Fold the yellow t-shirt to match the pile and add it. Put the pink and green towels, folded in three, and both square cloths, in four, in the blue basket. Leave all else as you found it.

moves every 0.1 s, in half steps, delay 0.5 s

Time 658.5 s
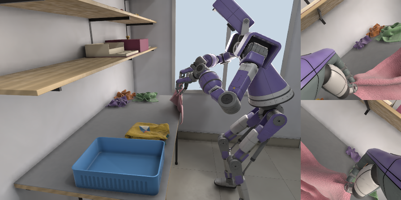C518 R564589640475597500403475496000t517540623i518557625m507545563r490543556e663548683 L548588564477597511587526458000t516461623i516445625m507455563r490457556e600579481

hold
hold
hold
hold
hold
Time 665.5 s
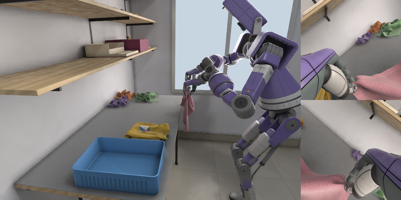C518 R571589628475597499403475496000t517540623i518557625m507545563r490543556e670548672 L555588552477597511587526458000t516461623i516445625m507455563r490457556e607579470

R496512499 L493512478
R497514497 L490514473
R497514497500502500500 L489514473
R496514499 L489514473500502500500
R494514498 L490514475
R494514498 L490514475
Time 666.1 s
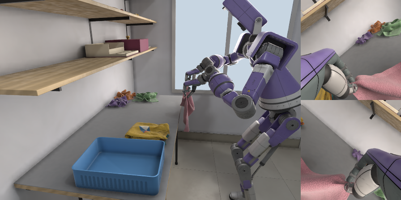C518 R571590628475597499403475496000t517540623i518557625m507545563r490543556e670549671 L555590550477597511587526458000t516461623i516445625m507455563r490457556e609578468

R496514499 L490514475
R496514499 L490514473
R497514497500502500500 L490514473
R497514497 L490514475499502502500
R496514499 L490516475
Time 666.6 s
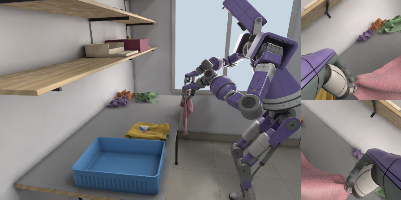C518 R570594627475597500403475496000t517540623i518557625m507545563r490543556e669553670 L552594543477597511587526457000t516461623i516445625m507455563r490457556e612576460

R494514498499500502500 L490514475
R495514496 L490514475
R495514496 L490514475
R496512499500502500500 L490512475
R498508499 L495508485
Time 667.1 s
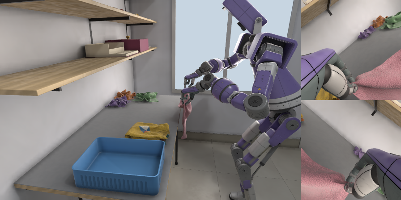C518 R569598627475597500403475497000t517540623i518557625m507545563r490543556e668556669 L549597536477597511586526457000t516461623i516445625m507455563r490457556e616573454

hold
L500500500
hold
hold
hold
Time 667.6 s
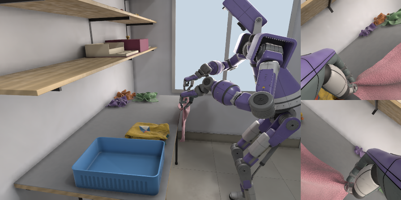C518 R568601626474597499403474498000t516540623i518557625m507545563r490543556e668559667 L547601530477597511586526457000t516461623i516445625m507455563r490457556e618570450

R500498500
L501500498
hold
hold
hold
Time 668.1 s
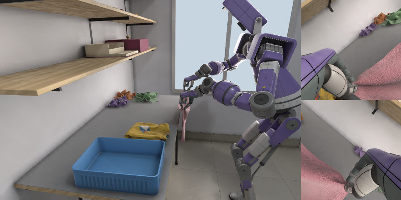C518 R568601626474597499403474498000t516540623i518557625m507545563r490543556e668559667 L547601530477597511586526457000t516461623i516445625m507455563r490457556e618570450

hold
hold
hold
hold
hold
hold
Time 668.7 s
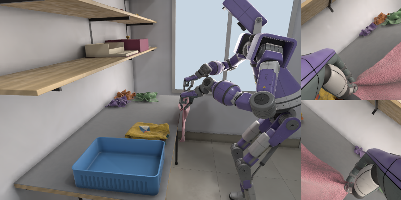C518 R568601626474597500403474498000t516540623i518557625m507545563r490543556e668559667 L547601530477597511586526457000t516461623i516445625m507455563r490457556e618570450

R491510501 L491510501501502498500
R484520503501500498500 L482520502499502497500
R481526506 L480524503
R481524506501500498500 L480524503
R481524506499500497500 L480526501499500497500
R482524504 L480524501
R481524506501500498500 L480524501
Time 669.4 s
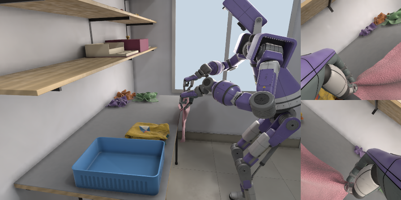C518 R567602626474597500403474498000t516540623i518557625m507545563r490543556e666560666 L546602530478597512586525456000t516461623i516445625m507455563r490457556e618570451

R481524506 L480524501501500498500
R481524506501500498500 L480524503499500497500
R482524504 L480526503
R482524504501500498500 L482524504
R481524506 L482524502499500497500
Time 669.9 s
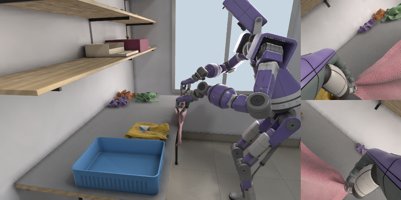C518 R561609628476597499403476498000t516540623i518557625m507545563r490543556e663564664 L540609531479597511587523456000t516461623i516445625m507455563r490457556e616573454

R481524506501500498500 L480524501
R482522504 L480522501e488500510
R489514502 L489514502
L496504499
hold
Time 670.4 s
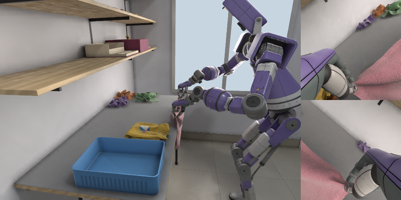C518 R556616629478598500402478498000t517540623i518557625m507545563r490543556e659568661 L535616531481598510587522455000t516461623i516445625m507455563r490457556e613575458

hold
L500500500
B501501500
B509501500
B524500500
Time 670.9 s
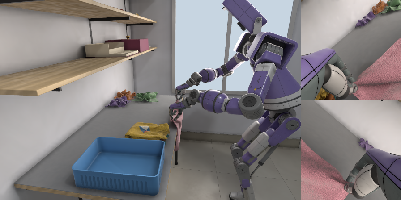C518 R553619630479598500402479498000t517540623i518557625m507545563r490543556e656569659 L532619532482598509587521455000t516461623i516445625m507455563r490457556e612575460

B539500500
B551500500
B557500500
B558500500
B552500500
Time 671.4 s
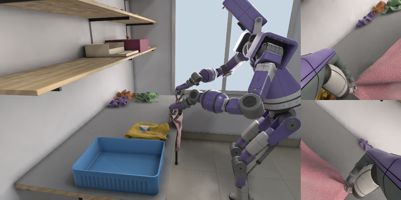C518 R552619630479598500402479498000t517540623i518557625m507545563r490543556e652569660 L531619532481598510587521455000t516461623i516445625m507455563r490457556e608575460

B539500500
B525500500
B510500500
hold
hold
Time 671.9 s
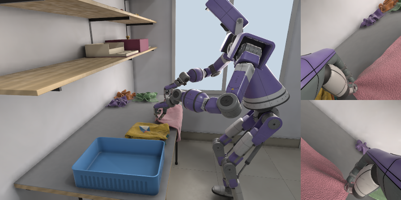C518 R524619636479598500402479498000t517540623i518557625m507545563r490543556e625569666 L502620538482598509587521455000t516461623i516445625m507455563r490457556e580575466

hold
hold
hold
hold
hold
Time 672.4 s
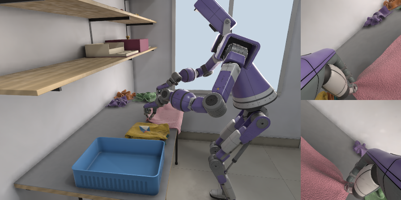C518 R515619638479598500402479498000t517540623i518557625m507545563r490543556e618569667 L494619540482598509587521455000t516461623i516445625m507455563r490457556e574575468

hold
hold
R493504502 L491504501500498500500
R483508505501502498500 L484508503499498497500
R479510505 L480510503499496497500
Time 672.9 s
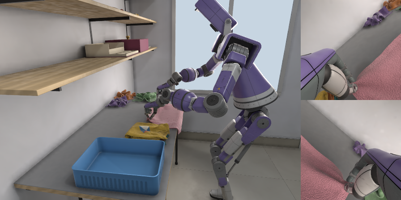C518 R515619638479598500402479498000t517540623i518557625m507545563r490543556e618569667 L494619540482598509587521455000t516461623i516445625m507455563r490457556e574575468

R479510505499502497500 L480510503
R481510506499502497500 L482510504499496497500
R481508506501502498500 L482508504499496497500
R481510506501502498500 L480510503499496497500
R481510506501502498500 L478510503
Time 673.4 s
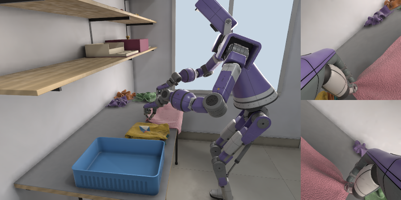C518 R513620638480598500402480499000t516540623i518557625m507545563r490543556e616570666 L492621540483598509588520456000t516461623i516445625m507455563r490457556e572576470

R481510506501504498500 L480510503500496500500
R481510506499504497500 L482510504498496499500
R481510506 L480510503499496497500
R481510506501502498500 L480510503499496497500
R480510503501502498500 L480510503499496497500
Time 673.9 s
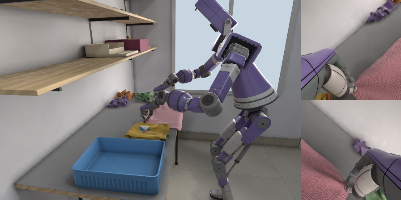C518 R508623640482598500402482501000t516540623i518557625m507545563r490543556e611571663 L487623541484599507590517459000t516461623i516445625m507455563r490457556e569577475

R479510505501502498500 L480510503
R481512506499502497500 L480510503498496499500
R483510507501502498500 L482510502499496497500
R489504502501502498500 L489504502
hold
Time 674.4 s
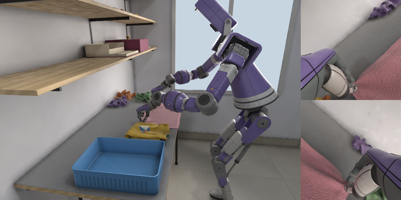C518 R503626641484599501401484503000t516540623i518557625m507545563r490543556e606572660 L481626542486599506591515462000t516461623i516445625m507455563r490457556e566577480

hold
R501500503
hold
hold
hold
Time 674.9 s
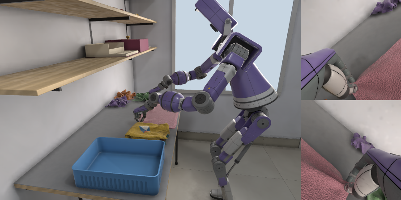C518 R499628642486599501401486505000t516540623i518557625m507545563r490543556e602572658 L477628542487599505592513464000t516461623i516445625m507455563r490457556e563577483

R497506501501500498500 L498506499
R495510502499500496500 L496512501499498497500
R495512502499500496500 L493514502499498496500
R495512502499500496500t501515494 L493512502499500496500
R497510501t501513495i501485494 L496508501t501487496i502512495m500500502r500501502
Ri501486494 Lt500498499i500502499m499501504r500501505
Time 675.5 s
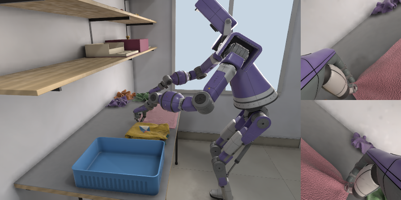C518 R499628643486599501401486505000t516540623i518557625m507545563r490543556e601572658 L477628542487599505592514465000t516461623i516445625m507455563r490457556e563577483

Rt500508497i500490496m500500502r500499502 Lt499505501i499495501m499501509r500502509
Rt500499500i500498499m500499504r500497506 Lt499506501i499494501m500501506r500502508
Rt500494501i499503500m500499509r500498506 Lt499506501i499494501m500500503r500501505
Rt500493501i499504501m500499506r500497507 Lt500503500i500497500m500500502r500500502
Rt499494501i498505501r500499506 Li500499500m500500502
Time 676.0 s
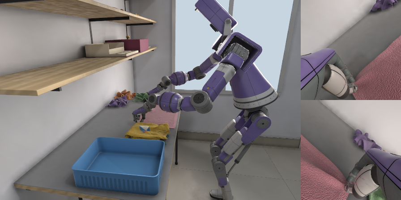C518 R498631643489599500401489505000t516540623i517557625m507545563r490543556e599572657 L476631543490599504593511465000t516461624i516445625m507455564r490458557e562577486

Rt499495501i499505501m500500502r500500504 Lt501501500i500499500m500500502
Rt500496500 Lt500503500i499497500m500500502
Rm499500502
Rm499500502
Rt500499500i500502499 Lt500502500i500498500m500500501
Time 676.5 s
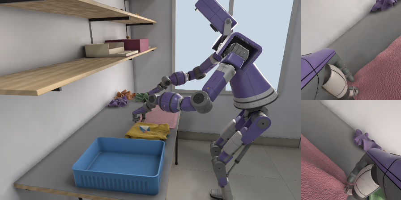C518 R498631643489599501401489505003t515534624i516560625m507543571r490540563e599572657 L476631543490599504593511465005t515468624i516439626m506456571r490460566e562577485

Rt500496500i500504499 Lt500504500i500496500
Ri500504500
Rt500497500
Rt500497500i499503500 Lt501502500i500498500
Rt500496500i499503500 Lt501504500i500496500
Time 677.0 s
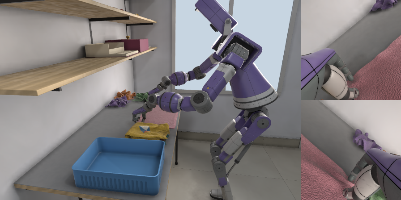C518 R498631643489599501401489505009t515529624i515564626m506543573r490540566e599572657 L476631543490599504593511465009t515471624i515436626m506456574r490459566e562577485

Lt500504500
Ri500502500
R500498500t500498500i500502500 L500498500t500502500i500498500
R500488500 L502488501
R500474500t500498500i500502500 L501476503t500502500i500498500
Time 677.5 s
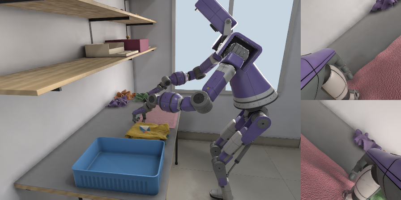C518 R498631643489599501401489505017t515524624i515569625m506543574r490540566e599572657 L476631543490599504593511465016t515475624i515431626m506456575r490459566e562577485

R501464498 L503466503
R503460499t500498500i500502500 L503460503t500502500i500498500
R502462501 L503462503
R502466501500498500500 L504466506498502499500
R503472499500488500500 L507470509498510499500
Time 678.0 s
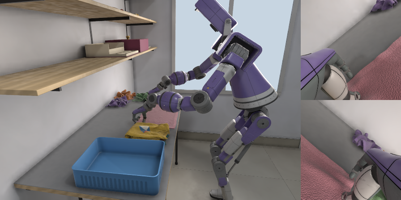C518 R498628643489599501401489505021t515521624i515572625m506543574r490540566e600572658 L476629543490599504593511465022t515478624i515428626m506456575r490459566e562577485

R502476501501480498500 L509474512500518500500t500501500
R504478501501474498500 L516476514500524500500
R504478499500472500500 L521476518500524500500
R508480503500474500500 L525476524500524500500
R508480503499474497500t501499500i500501500 L530478528500524500500t500501500i500499500
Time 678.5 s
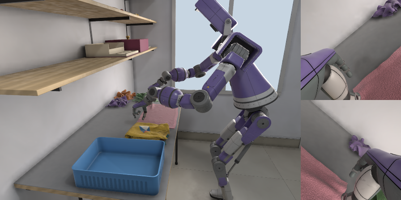C518 R499619643489599500401489502024t515520624i515574625m506543574r490540566e600568661 L477619544490599504592511462024t515480624i515426626m506456574r490459566e560574483

R508482503499474497500 L534478529500524500500e494486487
R506480500500474500500t500499500e497478514 L538478531501524498500
R508482501500474500500 L539480533501524498500
R509482503501472498500 L540480536500524500500
R509486503501472498500 L540482536500524500500
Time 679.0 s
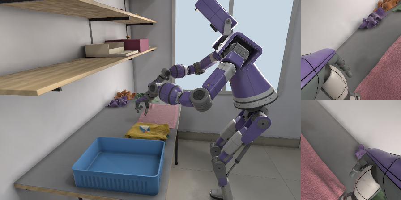C518 R500614643491600498403490478024t515520624i515574625m506543574r490540566e600563665 L483613550491599506582511443025t515481624i515425626m506456574r490459566e559571479

R508484503500474500500 L541482534501524498500
R508486503500474500500 L541484534501524498500
R509486503501474498500t500499500i500501500 L539484533500524500500t500501500
R508488503501474498500 L537486532500524500500
R508490503501474498500 L536486530500524500500
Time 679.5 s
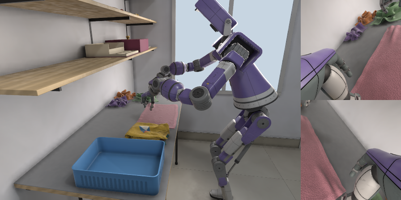C518 R502609644492600497411491455025t515519624i515575625m506543574r490540566e599558668 L494607559492599507567511427026t515481624i515425626m506456574r490459566e558569478

R506490502501474498500 L532488529501524498500
R506490502501474498500 L529488525501524498500i499499500
R504492501501474498500 L524490521500524500500
R504494501500476500500 L518492515500524500500i500499500
R503496499500484500500 L510496508
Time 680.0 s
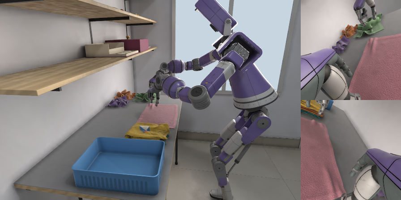C518 R505605644494600495425492435026t515518624i515576625m506543574r490540566e597557668 L504603567494599509549511414027t515482624i515425626m506456574r490459566e557568479

hold
L500500500
L498500499500500500500
hold
hold
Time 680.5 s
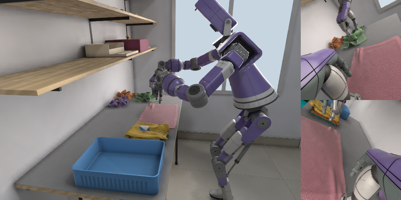C518 R506603645495600494440493420027t515518624i515576625m506543574r490540566e593555666 L510601572496599510532510406027t515482624i515424626m506456574r490459566e554567481

hold
hold
R499500502
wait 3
R502500501 L502500501
R506500500 L506500500 B502500500
R511502498 L510500497 B504500500
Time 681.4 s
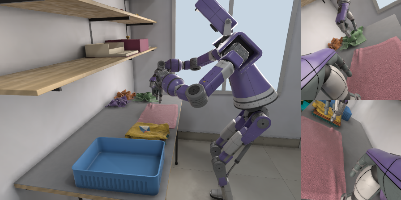C518 R506603645495600495440493420027t515518624i515576625m506543574r490540566e593555666 L510601572496599510532510406027t515482624i515424626m506456574r490459566e554567481

R514502497 L512500496 B507500500
R517502495 L517500495 B509500500
R520500497 L521500495 B511500500
R523500495 L525500496 B512500500
R528500493 L527500495 B514500500
R530500494 L528502493 B515500500
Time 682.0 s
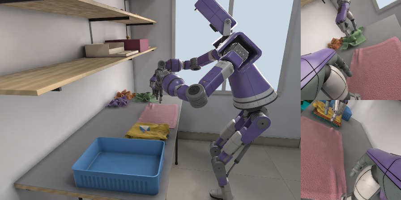C518 R506603645495600495440493420027t515518624i515576625m506543574r490540566e593556667 L510601572496599510532510406027t515482624i515424626m506456574r490459566e554567481

R530500494 L530502494 B516500500
R530500494 L532500494 B516500500
R530502494e528490516 L530500494 B516500500
R530500494 L531500492 B515500500
R530500494 L528500493 B514500499
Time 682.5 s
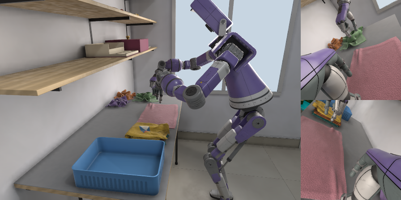C518 R506603645495600495440493420027t515518624i515576625m506543574r490540566e593556672 L510601572496599510532510406027t515482624i515424626m506456574r490459566e550568478

R528500493 L527498495 B513500499
R523500495 L525500496 B512500500
R518500496 L520500497 B510500500
R517498495 L517500495 B508500500
R511500498 L511500498 B506500500
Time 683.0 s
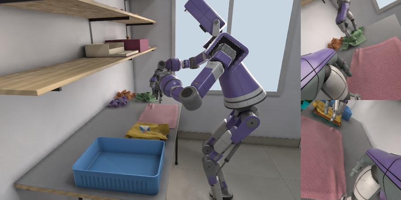C518 R506603645495600495440493420027t515518624i515576625m506543574r490540566e593554678 L510601572496599510532510406027t515482624i515424626m506456574r490459566e545569476

R509500499 L507500498 B504500500
hold
hold
hold
hold
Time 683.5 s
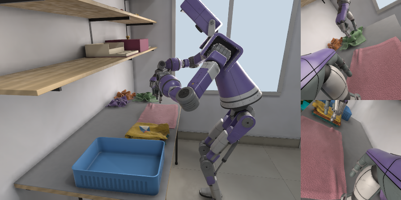C518 R506603645495600495440493420027t515518624i515576625m506543574r490540566e593553681 L510601573496599510532510406027t515482624i515424626m506456574r490459566e542569475

R498500499 L500500500
hold
hold
L503500503
R494504498500496500500 L517504519498506499500
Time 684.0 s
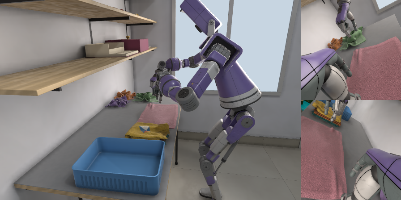C518 R506603645495600495440493420027t515518624i515576625m506543574r490540566e593553681 L510601573496599510532510406027t515482624i515424626m506456574r490459566e542569475

R489508496501490498500 L533508539498514499500
R483512494503488499500 L546510555498516499500
R482512496503490499500 L552512561498516499500
R481514493503490499500 L559514566496516499500
R481514493503488499500 L561514568496516499500
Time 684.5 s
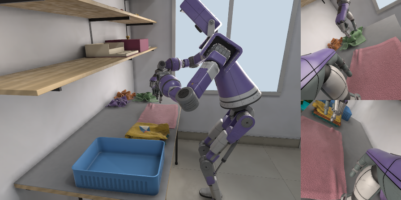C518 R506604645495600495441493419027t515518624i515576625m506543574r490540566e592553681 L512601574497600509530510405027t515482624i515424626m506456574r490459566e541570477

R481516493503488499500 L558514570498516499500
R481514493500490500500 L556514569498516499500
R482516491501490498500 L555514566498518499500
R483514494503490499500 L547516559498516499500
R485516495503490499500 L542518555498512499500
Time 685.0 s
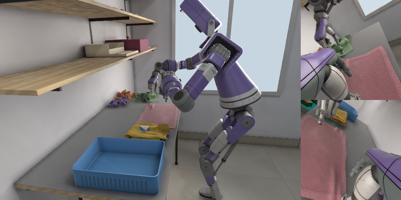C518 R501607643497600496450495413027t515518624i515576625m506543574r490540566e584556677 L526605591499600507515507401027t515482624i515424626m506456575r490459566e539577492

R487516495502492501500 L539518552497508501500i500501500
R487516495502492501500 L538522554497508501500
R487518495503492499500t500501500i500499500 L536524553498508499500t500499500
R487520495503492499500t500500501 L535524551498508499500
R487520495502492501500 L532524548498508499500i500501500
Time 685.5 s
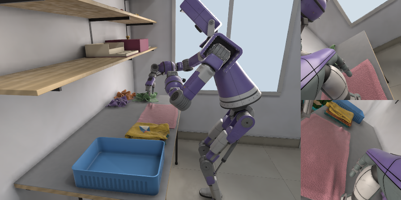C518 R497611642499600497459497409027t515518624i515576625m506543574r490540566e577558672 L539609607500600505501505400027t515482624i515424626m506456575r490459566e538582509

R491516497502494501500 L529522544498506499500
R491516497503494499500t500501500 L528522542497506501500i500501500
R492514499503492499500 L522518533497508501500
R492512497503492499500 L516514527498508499500
L509508516
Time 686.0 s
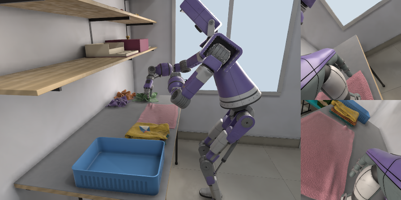C518 R493616640499600499465498406026t515518625i515575625m506543574r490540566e571560668 L549615621500600502494502400026t515482624i515425626m506456574r490459566e541584524

hold
hold
hold
hold
hold
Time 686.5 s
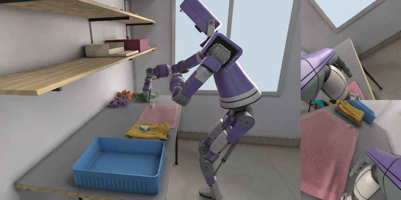C518 R491619640500600500471501404025t515519625i515575625m506543574r490540566e567560664 L554619629501600500488500401026t515482624i515425626m506456574r490459566e544584533

L498500499
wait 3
R508498494 L492498476
R519496490500504500500 L482496449
R527496484 L474496429499500502500
R529496485497504501500 L472494424
R531494484497506501500 L469494419
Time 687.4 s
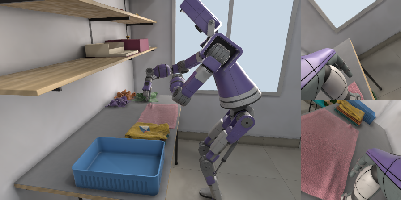C518 R491619640500600501471501404025t515519625i515575625m506543574r490540566e567560664 L554619629501600500488500401026t515482624i515425626m506456574r490459566e544584533

R534494482 L468494412e483484411
R536494481500504500500 L470494413e487478412
R537496479500504500500 L469496415
R540498478498504499500 L472498418
R540500476498504499500e534492518 L473498422
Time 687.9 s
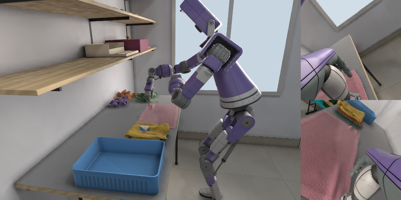C518 R497618637500600500468500405025t515519625i515575625m506543574r490540566e575562669 L548618614499600500488500401026t515481624i515425626m506456574r490459566e541584515

R548502473 L472502424
R555508466 L473508427
R562514458 L474516423
R568520452 L476518424
R571524449 L476524425
